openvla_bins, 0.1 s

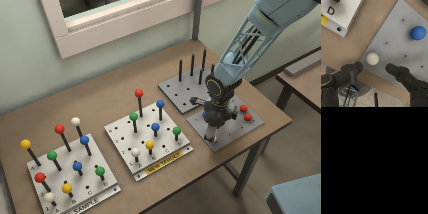R 203 90 1088, 5 61 79, 47 -71 52, 43, tips 0 -34 176, 30 124 157, 0 32 178, -30 124 157. Base. Camera 1762, -2 -65 -76

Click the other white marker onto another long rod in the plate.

128 133 134 128 129 127 73 128 128 128 128 128 128 128 128 128 128 128 128 128 128 128
